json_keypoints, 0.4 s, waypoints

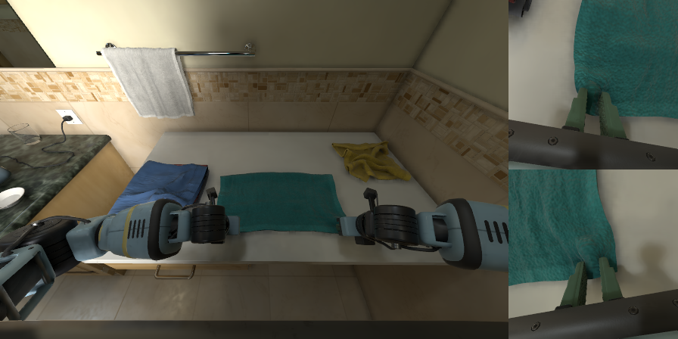R 435 -289 809, 41 1 -91, 1 -100 -1, 18. L 439 96 806, 41 0 -91, 0 -100 0, 17. Base. Head 0 46. Camera 187 0 1330, 70 0 -72, 0 -100 0
{"right": {"points": [386.6, -289.9, 918.1, 435.3, -269.5, 808.7, 435.5, -307.7, 808.4]}, "left": {"points": [389.8, 95.6, 915.8, 439.1, 77.3, 806.3, 439.1, 114.8, 806.5]}, "base": [0.0, 0.0, 0.000], "head": [0.001, 0.798]}

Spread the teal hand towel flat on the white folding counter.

{"right": {"points": [387.2, -299.2, 918.3, 436.0, -257.8, 809.1, 436.4, -338.2, 808.4]}, "left": {"points": [389.7, 104.6, 915.7, 439.4, 65.1, 806.1, 438.8, 145.8, 806.5]}, "base": [0.0, -0.1, 0.000]}
